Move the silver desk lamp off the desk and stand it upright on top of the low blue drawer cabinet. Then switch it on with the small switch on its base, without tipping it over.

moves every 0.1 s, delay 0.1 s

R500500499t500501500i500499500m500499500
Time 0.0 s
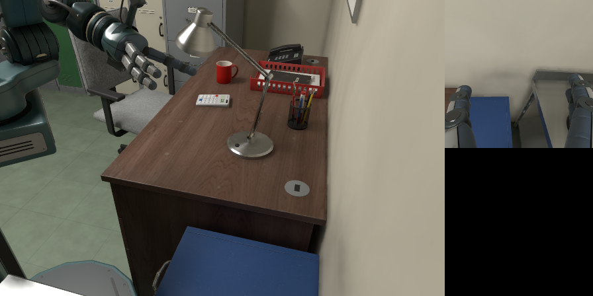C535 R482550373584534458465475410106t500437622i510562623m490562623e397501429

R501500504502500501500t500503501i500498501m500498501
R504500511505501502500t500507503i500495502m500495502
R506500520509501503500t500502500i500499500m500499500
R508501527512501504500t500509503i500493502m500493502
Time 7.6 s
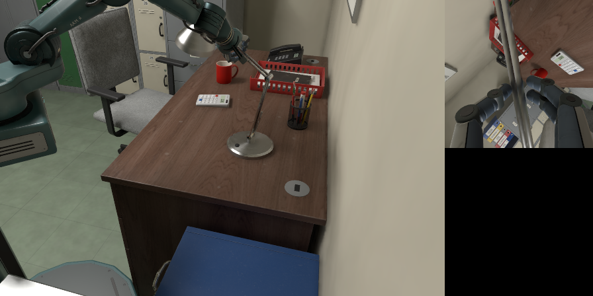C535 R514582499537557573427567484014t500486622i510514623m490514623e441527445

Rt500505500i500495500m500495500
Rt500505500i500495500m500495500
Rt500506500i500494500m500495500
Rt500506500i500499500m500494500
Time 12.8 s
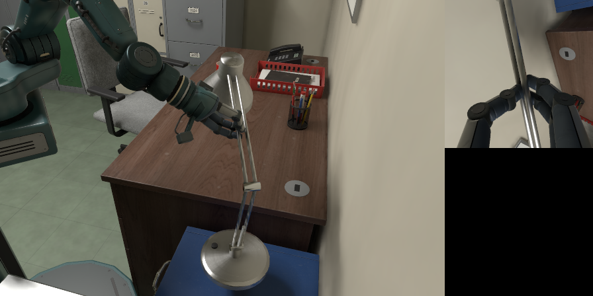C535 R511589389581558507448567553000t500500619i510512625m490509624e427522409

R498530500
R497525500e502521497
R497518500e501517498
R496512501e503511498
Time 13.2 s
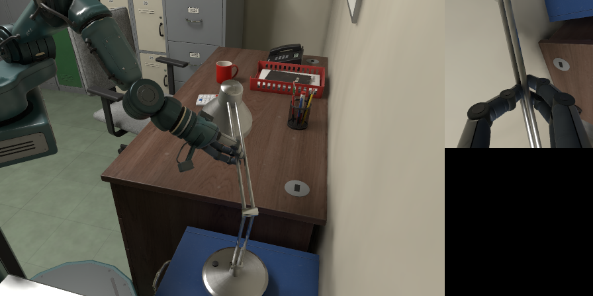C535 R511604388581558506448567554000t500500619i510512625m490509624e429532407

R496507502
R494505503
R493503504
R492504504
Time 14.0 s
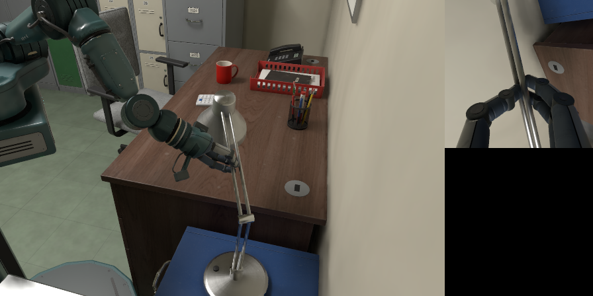C535 R509608390582557506449567554000t500499619i510511625m490508623e428535408

R500505500t500512493i500484492m500487494
Rt500504498i500494498m500495498
Rt500499500i500501500m500501500
Rt500499500i500503500m500503500
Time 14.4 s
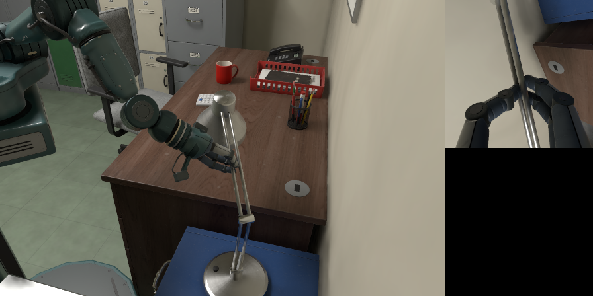C535 R508608390582557506449568554000t500497620i510511625m490507623e428535408

Rt500498500i500504500m500504500
Rt500498500i500505500m500505500
Rt500486501i500510499m500512500
Rt500474501i500516498m500518500
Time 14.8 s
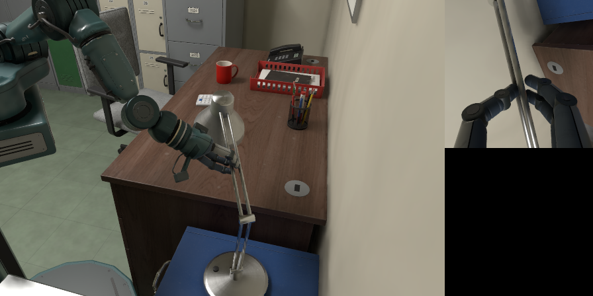C535 R509609390582557506449567554005t500493620i510514625m490511623e428535408

Rt500471501
Rt500482500i500508499
Rt500496501
Rt500503501
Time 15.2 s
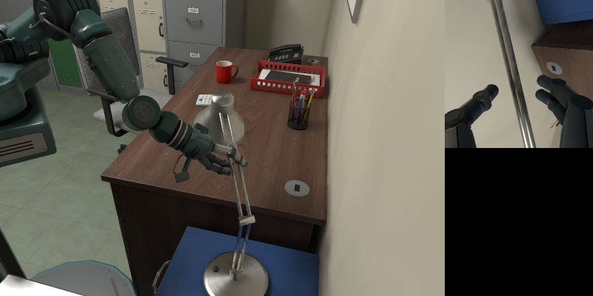C535 R509609391581558507448567554048t500466621i510528623m490528623e429535408

R498499499t500504501
R493496499
R486491498
R477487497
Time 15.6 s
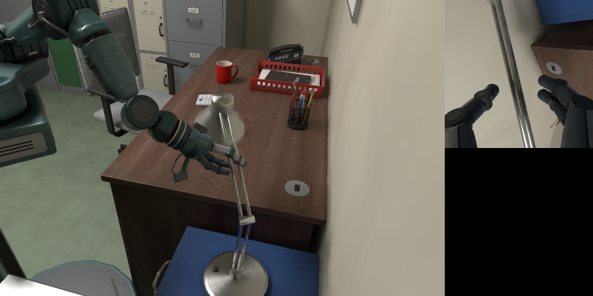C535 R507609391581558506448567554045t500470622i510529623m490529623e428534408

R471486495500499500500e482479498
R471495494497495503500e491480494
R476508493493491507500e502488490
R485519492491488509500e509497488
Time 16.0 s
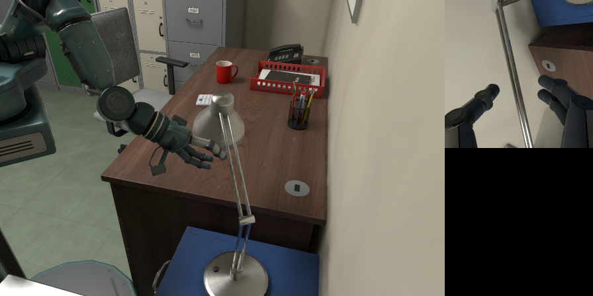C535 R496604389580559507446567551044t500470622i510529623m490529623e422527406

R492526492491487509500
R495528493491487509500
R496528493490487509500
R496529493490488509500
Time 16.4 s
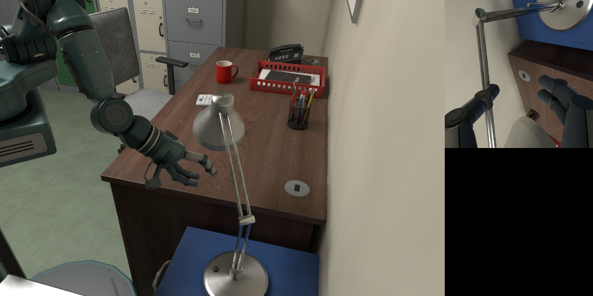C535 R491616386569572513428564526044t500470622i510529623m490529623e428530400

R496530493490488509500
R497533493490487510500
R499537494491487510500
R503543495491488509500
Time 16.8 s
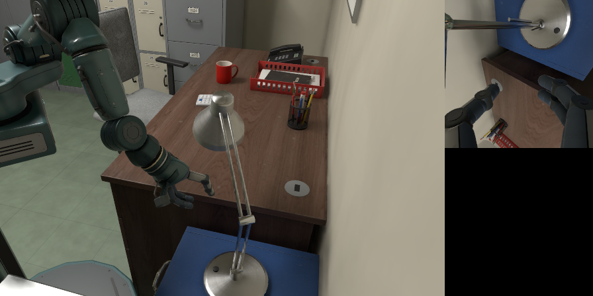C535 R490629383557581513418557505044t500470622i510529623m490529623e433535397

R506548496491490507500
R508549498493492506500
R511548500495494504500
R512542500497497502500
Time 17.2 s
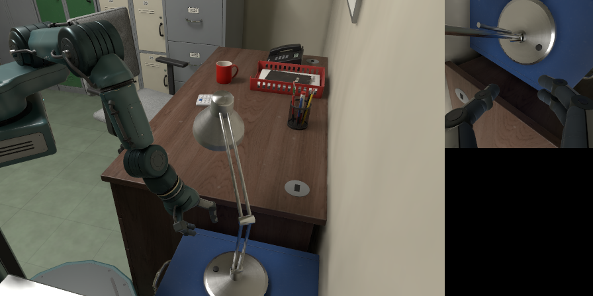C535 R492652382544589511413546483044t500470622i510529623m490529623e445555394

R511535501499499501500
R509527501
R507519501
R504509501
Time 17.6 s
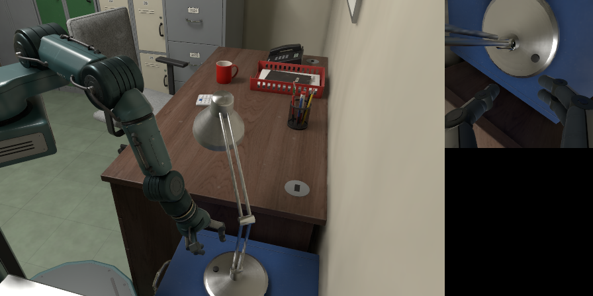C535 R497666383542590510412544481044t500470622i510529623m490529623e449565394

hold
hold
hold
hold
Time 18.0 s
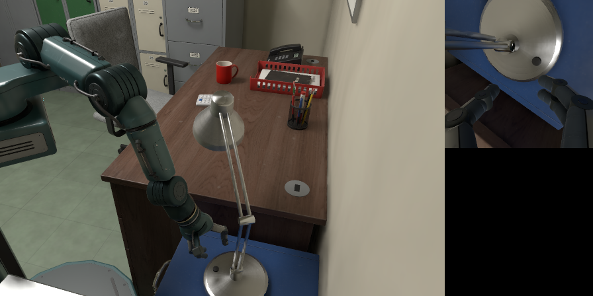C535 R498668383543590510412544481044t500470622i510529623m490529623e450567394

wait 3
R502504501500499500500
R506510501
R509514501500499500500
R510517501500499500500
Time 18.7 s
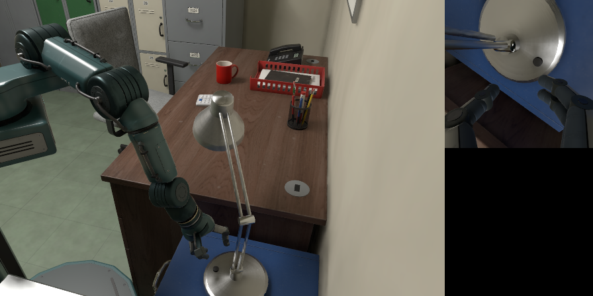C535 R499670383543590510412544480044t500470622i510529623m490529623e451570394

R510518501500499500500
R508517501500499500500
R505515501
R502513500
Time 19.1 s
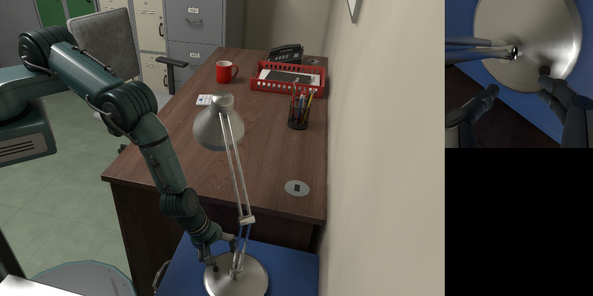C535 R504679384542590511413543478044t500470622i510529623m490529623e455579393

R500510500
R499508500
R499505500
R500503500500499499500
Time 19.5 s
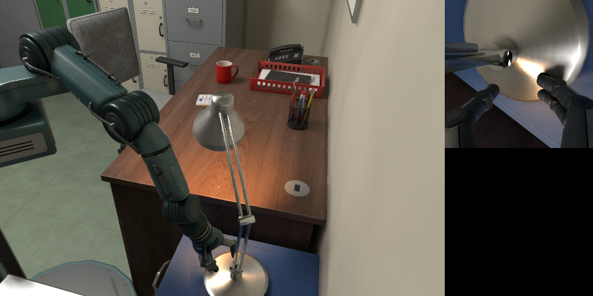C535 R504683384542590511413543478043t500470622i510525622m490529623e455583393

Ri500505502
Ri500506502
R501501500i500507502
R501495500i500508503
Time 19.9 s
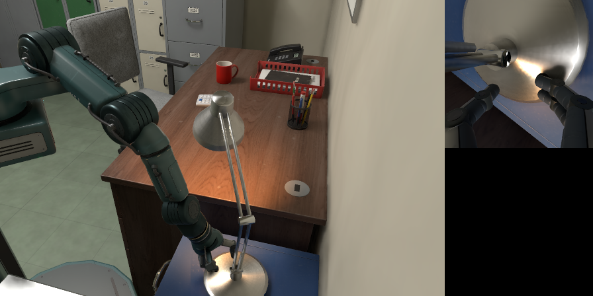C535 R504683384542590511413544478043t500470622i510525622m490529623e455583393

R499487500t500497500i500512502m500504500
R494478498i500512501
R487472497t500497500i500505500
R477469495t500490500i500508499m500510500
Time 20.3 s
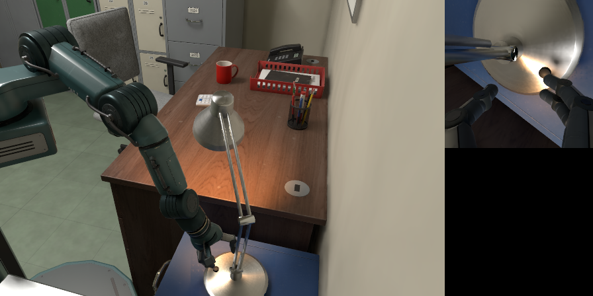C535 R502675384543590511413544478052t500467622i510536624m490532623e453574393

R469468493t500495500i500501499m500505500
R466468492t500488500i500508499m500512500
R467469492t500496500i500502500m500505500
R471473493t500489500i500510500m500511500
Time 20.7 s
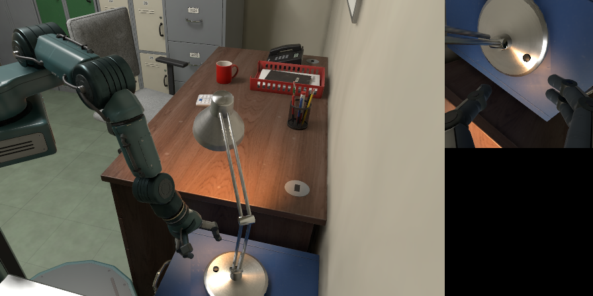C535 R490662381543590511413544478068t500459623i510541623m490541624e445563392

R475477494t500495500i500503500m500503500
R480482495t500489500i500510500m500510500
R486487496t500484499i500516499m500516499
R493493497t500488500i500513500m500513500
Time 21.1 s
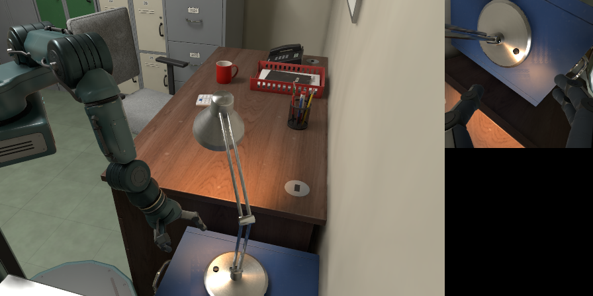C535 R480653378543590511413544478086t500449623i510549624m490549624e437552391

R498498499i500509500m500509499
Rt500496500i500504500m500504500
hold
Ri500501500
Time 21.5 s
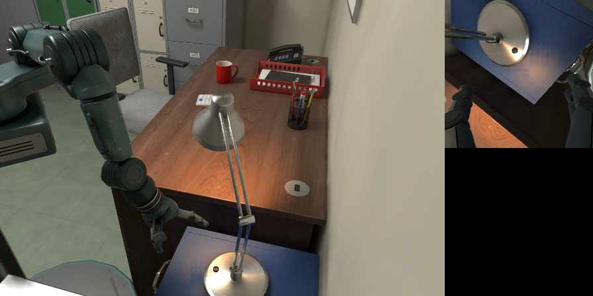C535 R479652378543590511413544478106t500438623i510562623m490562623e436550390

hold
hold
hold
hold
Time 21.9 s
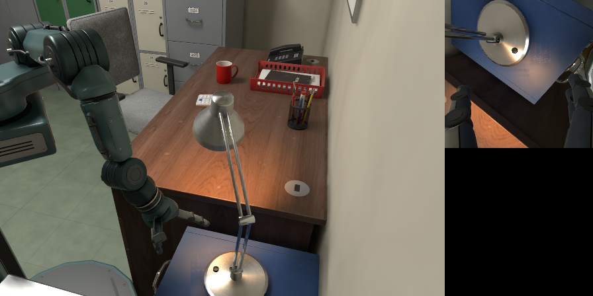C535 R479652378543590511413544478106t500436622i510563623m490563623e436550390

hold
hold
hold
hold
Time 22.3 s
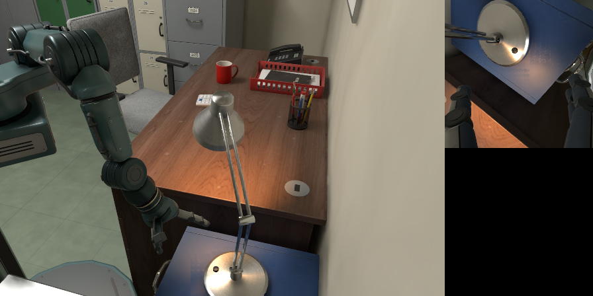C535 R479652378543590511413544478106t500436622i510563623m490563623e436550390

done
